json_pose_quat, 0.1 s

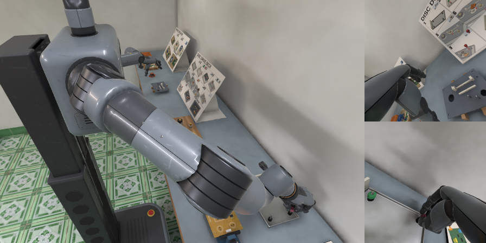R 628 -349 45, 7 -2 -100, 98 -16 7, 6, tips 17 34 124, 24 56 125, 6 58 124, -14 43 56. L 314 752 134, 15 36 -92, -92 -30 -27, 96, tips 17 13 122, 29 -106 123, 6 -107 125, -18 -107 121. Base. Camera 151 -638 714, 21 78 -60, 97 -26 0
{"right": {"position": [0.628, -0.349, 0.045], "rotation": [0.028, 0.761, 0.647, 0.020], "gripper": 0.006, "thumb": [0.017, 0.034, 0.124], "index": [0.024, 0.056, 0.125], "middle": [0.006, 0.058, 0.124], "ring": [-0.014, 0.043, 0.056]}, "left": {"position": [0.314, 0.752, 0.134], "rotation": [0.194, -0.804, 0.561, 0.041], "gripper": 0.096, "thumb": [0.017, 0.013, 0.122], "index": [0.029, -0.106, 0.123], "middle": [0.006, -0.107, 0.125], "ring": [-0.018, -0.107, 0.121]}, "base": [0.000, 0.000, 0.000]}

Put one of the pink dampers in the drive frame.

{"right": {"position": [0.628, -0.349, 0.039], "gripper": 0.000, "thumb": [0.017, 0.041, 0.122], "index": [0.024, 0.054, 0.124], "middle": [0.006, 0.053, 0.122], "ring": [-0.013, 0.042, 0.056]}, "left": {"position": [0.313, 0.752, 0.134], "index": [0.029, -0.106, 0.124]}}
